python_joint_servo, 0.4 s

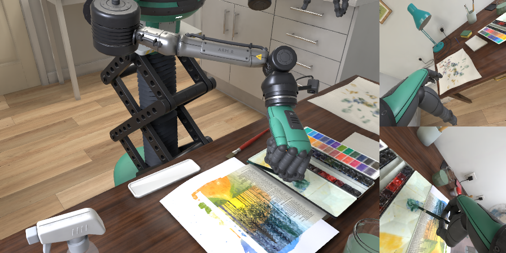R joints 84 37 -88 76 38 -80 61, 643 -278 829, -13 -32 -94, 94 -35 0, 0, tips 18 34 106, 19 53 108, 7 44 67, -10 42 59, -22 40 54. L joints 11 54 24 137 59 -100 26, 407 330 999, 0 0 -100, -100 0 0, 96, tips 15 12 123, 21 -106 124, 4 -106 125, -13 -107 122, -28 -104 102. Torso joints 221. Base. Camera 863 -753 1270, -58 60 -55, 72 69 0
right.servo_j([1.466, 0.647, -1.530, 1.324, 0.667, -1.391, 1.057])
right.gripper.move(0.000)
right.move_thumb(0.018, 0.034, 0.106)
right.move_index(0.019, 0.053, 0.108)
right.move_middle(0.007, 0.044, 0.067)
right.move_ring(-0.010, 0.042, 0.059)
right.move_little(-0.022, 0.040, 0.054)
left.servo_j([0.188, 0.944, 0.419, 2.391, 1.024, -1.753, 0.452])
left.gripper.move(0.096)
left.move_thumb(0.015, 0.012, 0.123)
left.move_index(0.021, -0.106, 0.124)
left.move_middle(0.004, -0.106, 0.125)
left.move_ring(-0.013, -0.107, 0.122)
left.move_little(-0.028, -0.104, 0.102)
torso.move(0.221)
base.move(0.000, 0.000, 0.000)

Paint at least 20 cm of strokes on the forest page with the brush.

right.servo_j([1.467, 0.635, -1.528, 1.302, 0.669, -1.385, 1.049])
right.move_thumb(0.018, 0.037, 0.105)
right.move_index(0.019, 0.051, 0.107)
right.move_little(-0.021, 0.041, 0.053)
